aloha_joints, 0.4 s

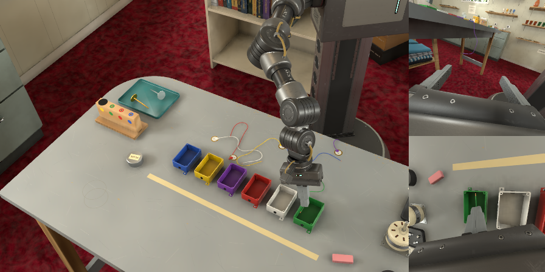R joints 99 29 -119 53 -52 15 -33, 749 -360 910, 36 9 -93, -37 -90 -23, 0. L joints 52 38 -99 69 -8 60 -143, 473 138 745, -14 -98 -13, -99 14 -3, 110. Torso joints 698. Camera 1514 -609 2062, -68 -2 -73, 7 99 -8
[0.904, 0.667, -1.722, 1.205, -0.136, 1.046, -2.488, 1.00, 1.721, 0.501, -2.083, 0.933, -0.902, 0.263, -0.570, 0.00, 0.698]

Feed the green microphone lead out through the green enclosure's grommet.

[0.904, 0.668, -1.722, 1.209, -0.136, 1.043, -2.488, 1.00, 1.622, 0.380, -2.146, 0.631, -0.901, 0.567, -0.649, 0.00, 0.698]
